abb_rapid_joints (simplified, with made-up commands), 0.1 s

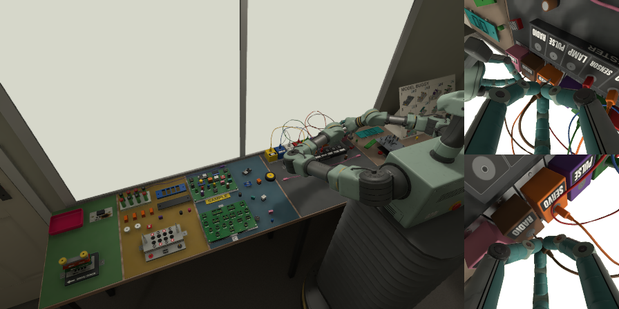R joints 65 42 -78 87 65 -46 38, 678 -190 89, 64 34 -69, 62 32 72, 5, tips 0 -8 144, 11 4 145, -11 4 145. L joints 65 16 -78 96 62 -68 56, 581 -93 118, 48 -51 -72, -51 50 -70, 5, tips 0 8 144, 11 -4 145, -10 -4 145. Torso joints 427. Base. Camera -344 837 1099, 70 -25 -67, -35 -94 -2
T_ROB_R: MoveAbsJ [64.8,42.2,-78.4,87.3,65.3,-46.5,38.2], v10, fine, tool0;
T_ROB_R: g_MoveTo 4.8;
T_ROB_R: Set_thumb [0.0,-8.2,144.2];
T_ROB_R: Set_index [10.8,3.9,144.9];
T_ROB_R: Set_middle [-10.8,4.2,144.8];
T_ROB_L: MoveAbsJ [65.4,16.2,-78.5,96.1,61.5,-68.4,55.8], v10, fine, tool0;
T_ROB_L: g_MoveTo 4.5;
T_ROB_L: Set_thumb [0.0,7.7,143.5];
T_ROB_L: Set_index [11.2,-4.1,144.8];
T_ROB_L: Set_middle [-10.5,-3.9,144.9];
Set_torso [427.3];
Set_base [0.0,0.0,0.0];

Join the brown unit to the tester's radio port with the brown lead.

T_ROB_R: MoveAbsJ [64.4,41.9,-78.4,86.7,64.8,-45.9,38.0], v30, fine, tool0;
T_ROB_R: g_MoveTo 2.1;
T_ROB_R: Set_thumb [0.0,-8.4,144.5];
T_ROB_R: Set_index [-10.0,0.9,133.0];
T_ROB_R: Set_middle [9.2,1.2,133.8];
T_ROB_L: g_MoveTo 2.4;
T_ROB_L: Set_thumb [0.0,7.4,143.3];
T_ROB_L: Set_index [-8.8,-1.9,133.8];
T_ROB_L: Set_middle [10.4,-1.7,132.9];
Set_base [0.0,-0.1,0.0];
